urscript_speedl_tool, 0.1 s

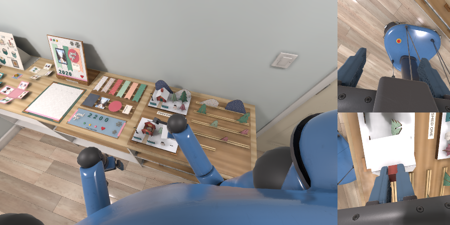R 18 690 324, -6 95 29, 16 -28 95, 15. L -285 743 141, 0 100 0, 98 0 22, 94. Base. Camera 898, 0 84 54, 100 0 0

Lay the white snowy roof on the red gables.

speedl(in_tool([0.221, 0.075, 0.031, 0.14, 0.07, 0.20]), a=5) # right
rq_move(229) # right
speedl(in_tool([0.000, 0.000, 0.000, 0.00, 0.00, 0.00]), a=5) # left
rq_move(0) # left
set_base([0.000, 0.000, 0.00])
